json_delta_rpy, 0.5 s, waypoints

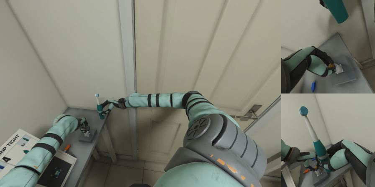R 515 -215 179, 11 89 -44, 99 -13 0, 20, tips 13 23 104, 18 55 105, 3 56 105. L 557 -105 76, -4 4 -100, -82 57 6, 11, tips 14 -25 104, 20 -48 106, 5 -50 106. Base. Camera 57 -63 677, 54 -54 -64, -71 -71 1

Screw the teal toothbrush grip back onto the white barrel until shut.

{"right": {"grip": 0.07, "thumb": {"thumb_x": 2.7, "thumb_y": 25.8, "thumb_z": -9.2}, "index": {"index_x": -1.5, "index_y": -17.6, "index_z": -6.2}, "middle": {"middle_x": 0.5, "middle_y": -8.3, "middle_z": -3.1}}, "left": {"position": {"x": 0.1, "y": 0.1, "z": 0.1}, "grip": 0.41, "thumb": {"thumb_x": -0.5, "thumb_y": 8.6, "thumb_z": 0.0}, "index": {"index_x": 0.0, "index_y": -14.4, "index_z": 0.0}, "middle": {"middle_x": 0.0, "middle_y": -11.5, "middle_z": 0.0}}, "base": {"forward": 0.0, "left": -0.1, "turn_left": 0.0}}
